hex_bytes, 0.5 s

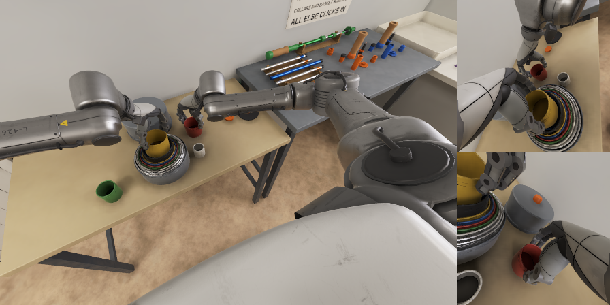R -149 565 537, 0 100 0, -85 0 53, 62, tips 12 12 134, 26 89 136, 7 91 135, -11 46 61. L -234 471 386, -5 99 -14, -31 -15 -94, 72, tips 11 -5 134, 26 -93 135, 7 -95 135, -11 -46 60. Base. Camera 621, 0 82 57, 100 0 0

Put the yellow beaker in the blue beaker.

8068037FE8008008008B78008008008008008008008008008008008007FA8388D29D97FE7F1725800800800800800800800800800800800800800800800
